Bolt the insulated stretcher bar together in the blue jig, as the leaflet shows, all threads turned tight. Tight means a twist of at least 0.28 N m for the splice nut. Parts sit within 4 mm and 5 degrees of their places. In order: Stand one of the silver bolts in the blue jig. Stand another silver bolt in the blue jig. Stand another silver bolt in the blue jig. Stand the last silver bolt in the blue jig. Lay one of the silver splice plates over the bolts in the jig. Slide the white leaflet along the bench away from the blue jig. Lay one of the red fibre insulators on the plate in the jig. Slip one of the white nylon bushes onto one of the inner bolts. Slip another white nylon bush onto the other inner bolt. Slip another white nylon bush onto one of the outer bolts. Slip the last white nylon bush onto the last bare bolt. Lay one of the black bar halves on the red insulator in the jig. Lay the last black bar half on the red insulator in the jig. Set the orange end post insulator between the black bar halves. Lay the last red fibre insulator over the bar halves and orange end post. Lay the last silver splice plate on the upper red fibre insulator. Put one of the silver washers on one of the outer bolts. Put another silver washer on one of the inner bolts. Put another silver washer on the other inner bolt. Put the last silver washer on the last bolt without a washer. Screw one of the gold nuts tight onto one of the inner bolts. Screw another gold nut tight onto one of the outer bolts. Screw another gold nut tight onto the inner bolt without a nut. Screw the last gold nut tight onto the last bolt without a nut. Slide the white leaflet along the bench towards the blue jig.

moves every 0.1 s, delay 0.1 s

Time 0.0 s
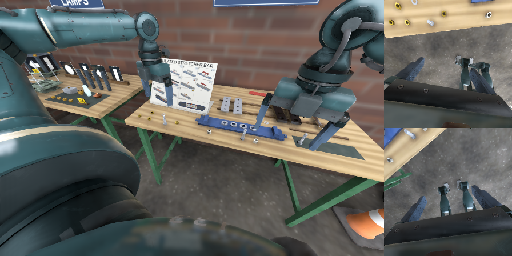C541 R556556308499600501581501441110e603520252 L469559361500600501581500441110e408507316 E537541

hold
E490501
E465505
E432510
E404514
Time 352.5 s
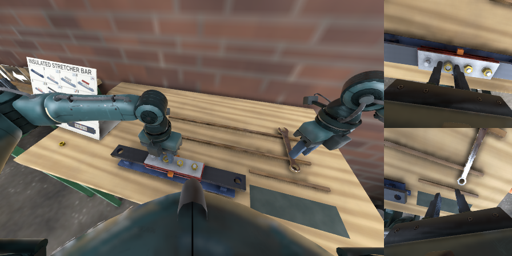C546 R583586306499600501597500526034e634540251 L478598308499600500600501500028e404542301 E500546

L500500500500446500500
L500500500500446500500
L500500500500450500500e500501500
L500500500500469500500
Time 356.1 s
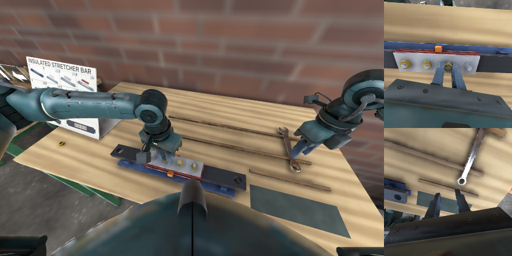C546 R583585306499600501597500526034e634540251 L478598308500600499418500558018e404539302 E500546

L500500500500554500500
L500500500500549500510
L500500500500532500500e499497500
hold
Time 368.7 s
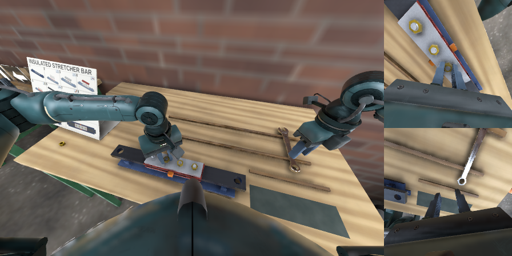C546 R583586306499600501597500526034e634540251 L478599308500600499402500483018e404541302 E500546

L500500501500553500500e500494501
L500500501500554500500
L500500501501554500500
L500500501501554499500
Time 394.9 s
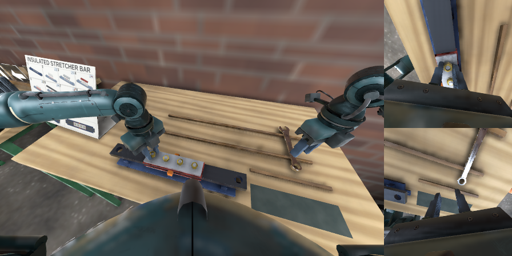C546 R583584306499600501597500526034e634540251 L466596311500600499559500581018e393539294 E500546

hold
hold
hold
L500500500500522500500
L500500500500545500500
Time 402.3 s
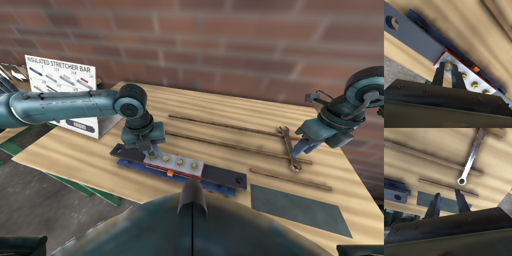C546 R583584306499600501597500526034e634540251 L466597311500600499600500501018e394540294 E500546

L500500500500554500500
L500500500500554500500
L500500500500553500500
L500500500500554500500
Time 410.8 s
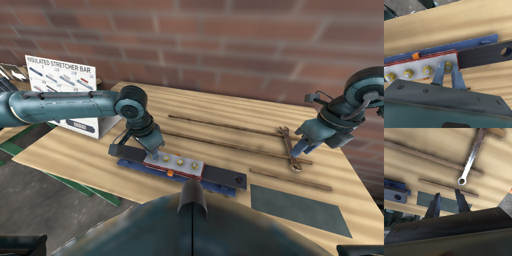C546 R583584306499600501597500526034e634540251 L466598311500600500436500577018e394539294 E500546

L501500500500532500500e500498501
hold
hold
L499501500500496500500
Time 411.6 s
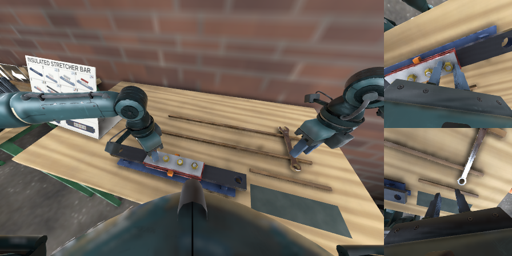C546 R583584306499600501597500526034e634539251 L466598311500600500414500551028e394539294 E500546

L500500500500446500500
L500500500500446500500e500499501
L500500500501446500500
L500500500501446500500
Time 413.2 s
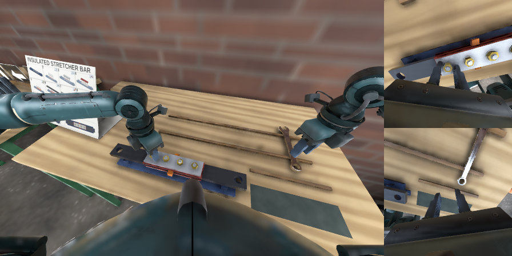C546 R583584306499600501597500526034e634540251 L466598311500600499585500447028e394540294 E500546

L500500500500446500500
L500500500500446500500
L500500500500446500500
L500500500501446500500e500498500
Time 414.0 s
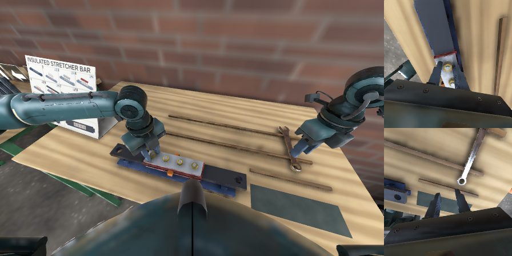C546 R583584306499600501597500526034e634540251 L466598311500600500559500580028e394541294 E500546

hold
L500500500500500500472
hold
hold
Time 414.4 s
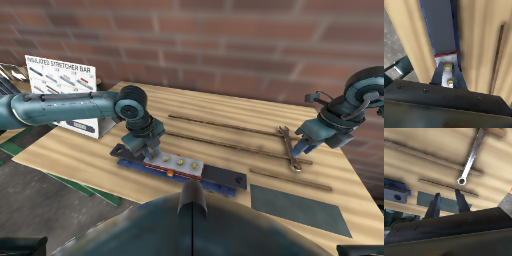C546 R583584306499600501597500526034e634540251 L466598311500600500559500581019e394541294 E500546

hold
hold
hold
L500500500500522499500
L500500500500545500500
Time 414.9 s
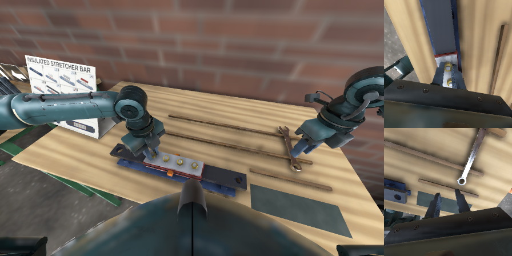C546 R583584306499600501597500526034e634540251 L466598311500600500569500572018e393541294 E500546

L501500500500553500500
L501500501500553500500e501496501
L500500501500554500500
L500500501500554500500
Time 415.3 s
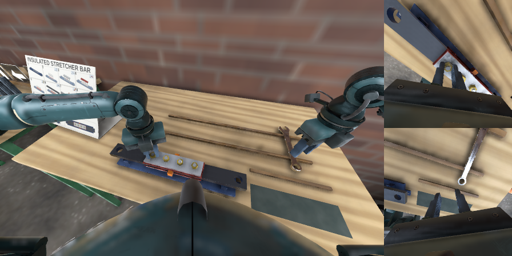C546 R583584306499600501597500526034e634540251 L466597311500600499600500501018e394540294 E500546

L500500500500554500500
L501500500500554500500
L501500500500554500500e501497501
L500500501500554499500
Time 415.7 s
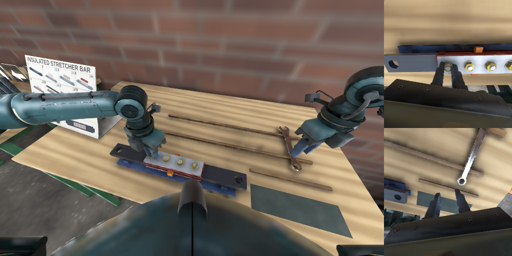C546 R583584306499600501597500526034e634539251 L466598311499600499577500436018e394540294 E500546

L500500501500554499500
L500500500500554500500
L501500500501553500500e501497501
L501500500501554500500
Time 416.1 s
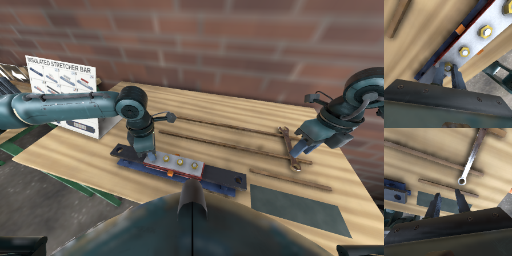C546 R583585306499600501597500526034e634540251 L466598311499600499507499400018e394540294 E500546

L501500501500554500500
L500500501500554499500
L500500501500554499500
L501500500500554499500e500497500
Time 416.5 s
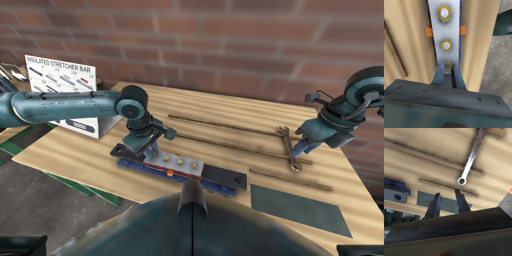C546 R583584306499600501597500526034e634540251 L466598311500600499426499433018e394540294 E500546

L501500501500554500500
L501500500501554500500
L501500500501553499500
L500500501500553499500
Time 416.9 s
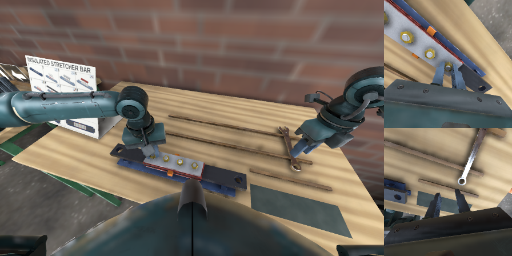C546 R583584306499600501597500526034e634540251 L466598311499600500400499497018e394539294 E500546

L501500501500554499500e499498500
L501500501500554499500
L501500500500554500500
L501500500500550500510
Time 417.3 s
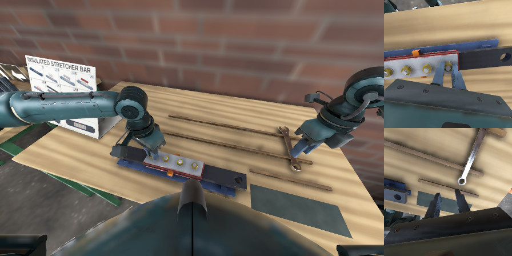C546 R583584306499600501597500526034e634540251 L466598311500600499429500570018e394539295 E500546

L500500500500532499500
L500500500500512499500
hold
L500500500500497500500
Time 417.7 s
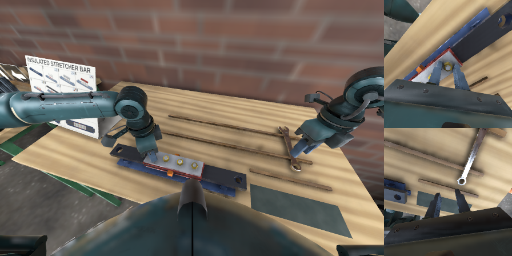C546 R583584306499600501597500526034e634540251 L466598311500600500460501592028e394539294 E500546

L500500500500480500500e500498501
L500500500500463500500
L500500500500455500500
L500501500500453500500e500500501
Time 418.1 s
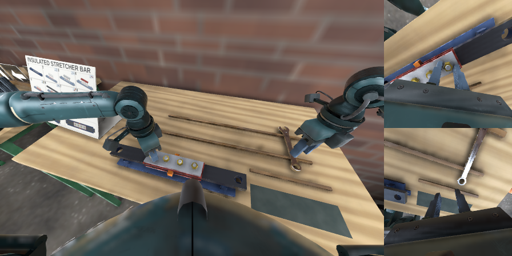C546 R583584306499600501597500526034e634540251 L466598311500600500430501571028e393539294 E500546

L500500500501453500500
L500500500500453500500
L500500500500454500500
L499500500500454500500e501498501
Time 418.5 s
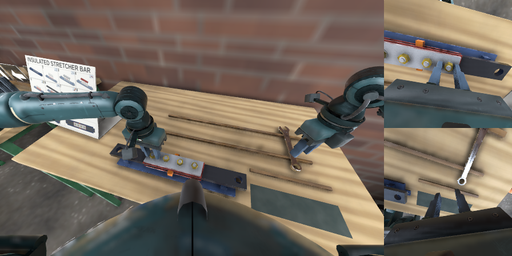C546 R583584306499600501597500526034e634540251 L466598311500600500400500500028e394540294 E500546

L500500500500454500500
L500500500500453500500
L500500500500453500500
L500500500500457500500
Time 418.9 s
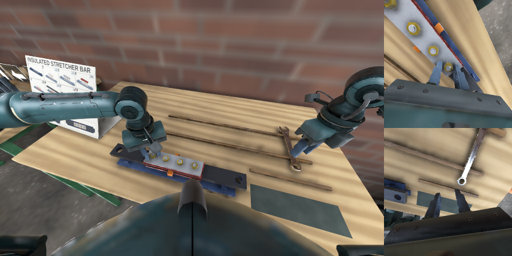C546 R583584306499600501597500526034e634540251 L466598311500600500423500436028e394540294 E500546

L500500500500473500500
hold
hold
L500500500500500500472
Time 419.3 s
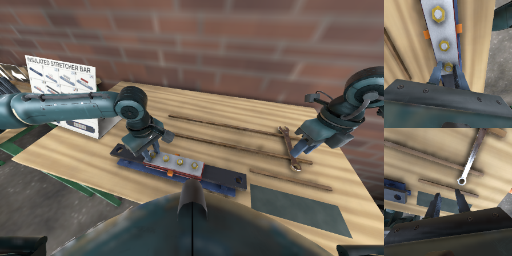C546 R583584306499600501597500526034e634540251 L466598311500600500441500419028e394540294 E500546

hold
hold
hold
hold
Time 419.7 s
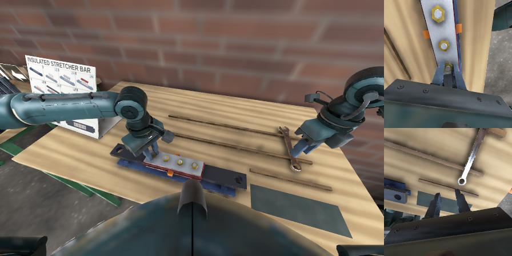C546 R583584306499600501597500526034e634540251 L466598311500600500441500419018e394540294 E500546

hold
L501500501500520500500e501497501
L501500501500539500500
L501500500500546500500
L501500501500547500500
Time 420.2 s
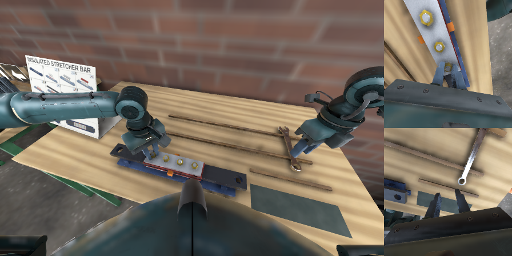C546 R583584306499600501597500526034e634540251 L466598311500600500416500446018e394539294 E500546

L501500501500548500500e500497501
L501500501500545500500
L501500501500529500500
hold
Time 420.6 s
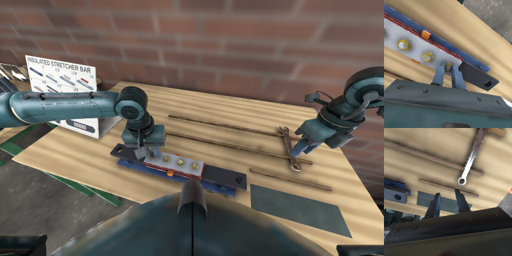C546 R583584306499600501597500526034e634540251 L466598311500600500400500507018e394539294 E500546

hold
hold
L501500501500502500514
hold
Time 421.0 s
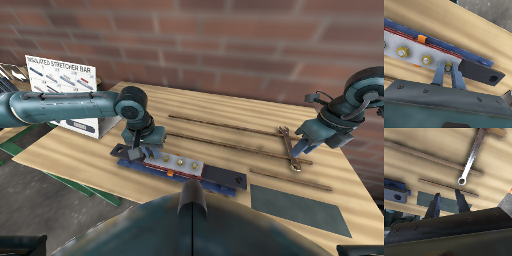C546 R583584306499600501597500526034e634540251 L466598311500600500401500511023e394539294 E500546

L500500500500502500500
hold
L500494499
L500482500
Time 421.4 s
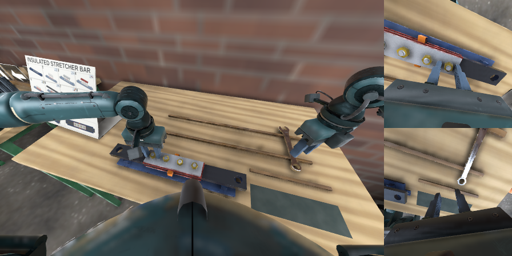C546 R583584306499600501597500526034e634540251 L466598311500600500401500512032e394538294 E500546

L500475500
L500474500
L500482500
L500492500
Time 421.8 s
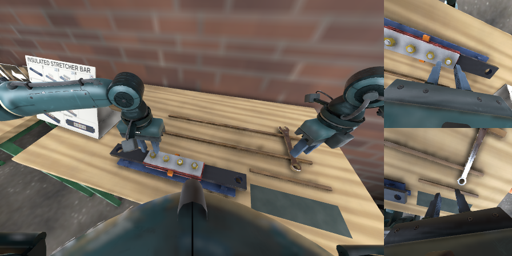C546 R583584306499600501597500526034e634540251 L466588311500600500401500512032e394534294 E500546

hold
hold
hold
B499503500
B497509500
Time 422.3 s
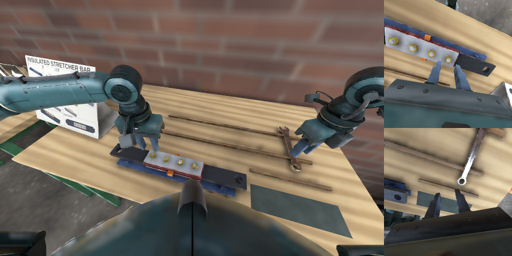C546 R582585306499600501597501526034e634540251 L466587311500600500401500512032e394534294 E500546

B495515500
B493521500
B492526500
B491530500
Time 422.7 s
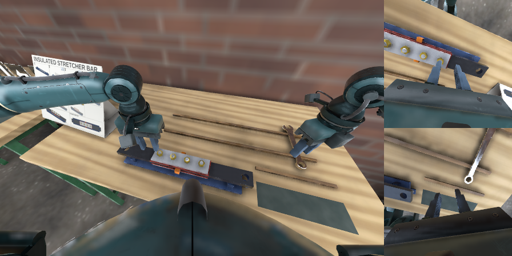C546 R582584306499600501597501526034e636540251 L466587311500600500401500512032e395534295 E500546

B490533501
B490535501
B490534500
B490533500
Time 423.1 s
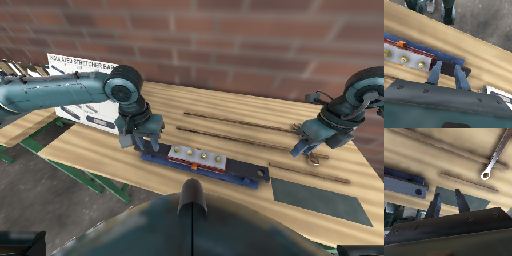C546 R583584306499600501597500526034e636540251 L466587311500600500401500512032e396534295 E500546

B490532500
B491529500
B493524500
B494519501
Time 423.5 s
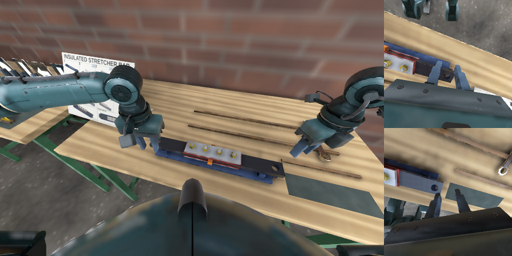C546 R583584306499600501597500526034e635540251 L466587311500600500401500512032e394534294 E500546

B496514501
B498508500
hold
hold
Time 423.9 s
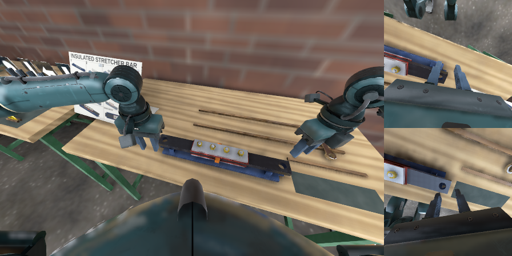C546 R583584306499600501597500526034e634540251 L466587311500600500401500512032e394534294 E500546

hold
hold
hold
R493500503499504499500
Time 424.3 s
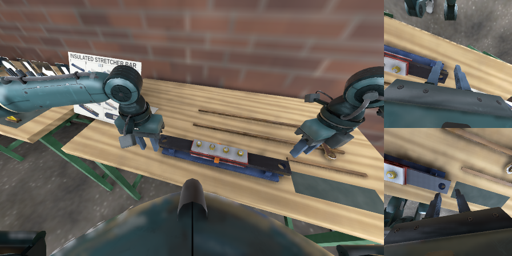C546 R583584306499600501597500526034e634540251 L466587311500600500401500512032e394534294 E500546

R486500507497509497500
R478499511495513496500
R474499512494515495500
R473499513494516495500
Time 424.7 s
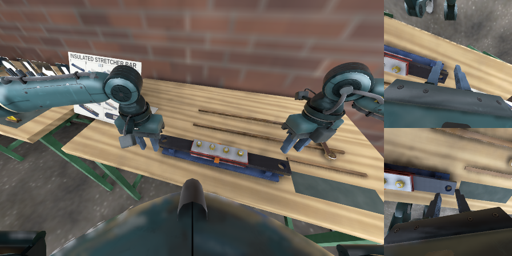C546 R574584309504600494600496509034e629541266 L466587311500600500401500512032e394534294 E500546

R472499513494517495500
R472499512493516496500e477494538
R471499512493516497500e478486534
R471498513493517497500e477485530 Le500502500
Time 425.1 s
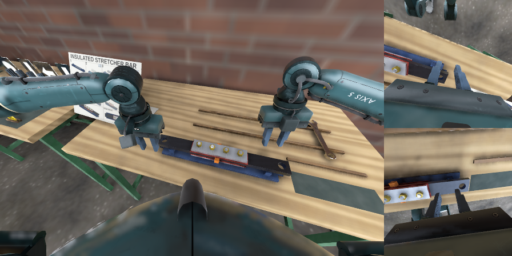C546 R560584316508598480598489481034e619539283 L466587311500600500401500512032e394534294 E500546

R472499513493517498500e476487527
R472499512493516499500e477487523
R470499512493516499500
R470498513493516499500
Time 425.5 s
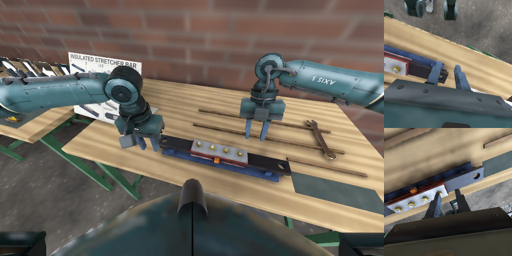C546 R549583320504595469591484462034e608534294 L466586311500600500401500512032e394534294 E500546

R470498513492516499500
R471499512492517500500
R470499512493517501500
R469498513493516501500
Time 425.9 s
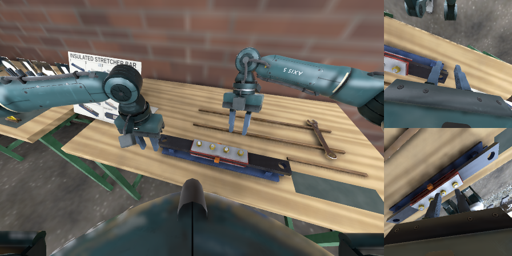C546 R534582326494590457577477441034e597536302 L466586311500600500401500512032e394534294 E500546

R469498513493516502500
R469498514493517502500
R470498514493517502500
R469498514493516503500
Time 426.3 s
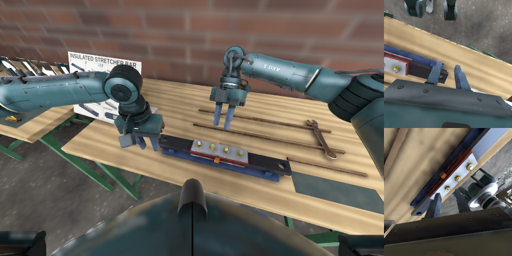C546 R520581332480584450561471426034e587538307 L466586311500600500401500512032e394534294 E500546

R469498514493516504500e481503508
R469499514493516504500
R469498514494517504500
R468498515494517505500
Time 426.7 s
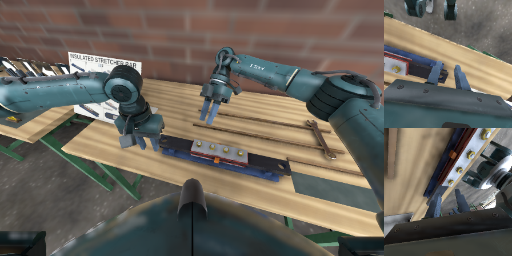C546 R508580338464578448546466418034e578540310 L466587311500600500401500512032e394534294 E500546

R468497516494517506500
R468498515494516506500
R468498515495516505500
R468498516495517506500
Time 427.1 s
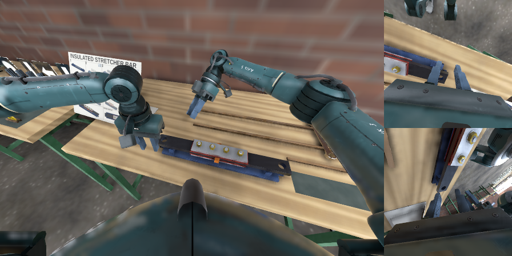C546 R494579344446569452528461412034e571543312 L466587311500600500401500512032e394534294 E500546

R469498517496517507500
R469497517496517507500
R468497517496517507500
R469498517497517507500
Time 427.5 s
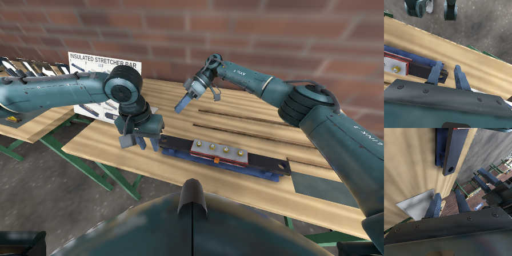C546 R479578353427559466507456411034e566547312 L466587311500600500401500512032e394534294 E500546

R469498518497517507500
R470498517498516508500
R469497518499517508500
R470497518499517508500
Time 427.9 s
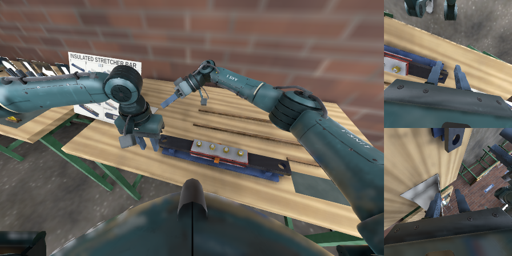C546 R467577359415550481492453412034e562550312 L466587311500600500401500512032e394534294 E500546

R470497518499517508500
R471497518500516508500
R472497517500515507500
R478498515500513506500
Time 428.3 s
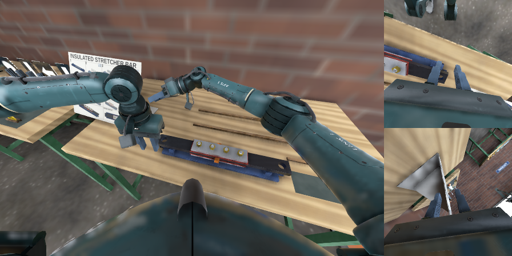C546 R453575368408538504475449417034e557554311 L466587311500600500401500512032e394534294 E500546

R485499510500510504500
R492500505500505502500
hold
hold
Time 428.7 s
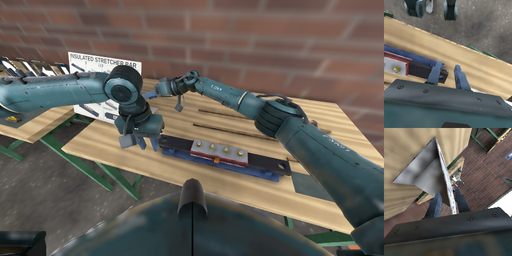C546 R450575370407536510472448419034e554554311 L466587311500600500401500512032e394534294 E500546

hold
hold
R493503501
R485506502
R480508502
